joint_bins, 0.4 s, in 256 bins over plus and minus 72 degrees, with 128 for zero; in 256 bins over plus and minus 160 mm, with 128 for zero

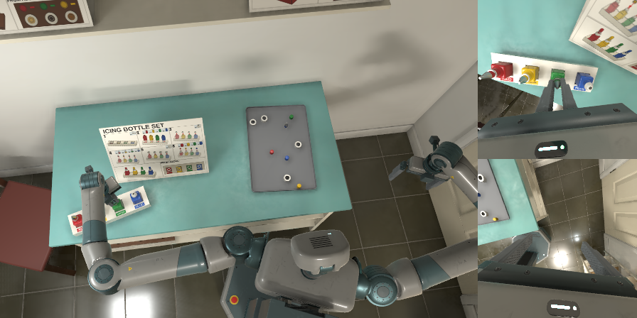R joints 115 58 -86 115 -66 107 -119, 481 -319 320, 0 0 -100, 0 -100 0, 128. L joints 80 124 -86 97 -85 85 -152, 142 795 116, 0 0 -100, 82 -57 0, 17. Torso joints 645. Base. Camera -121 212 1659, 36 8 -93, 27 -96 2

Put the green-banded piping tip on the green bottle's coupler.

128 128 128 128 128 128 128 255 128 128 128 128 128 128 127 58 128 128 128 128
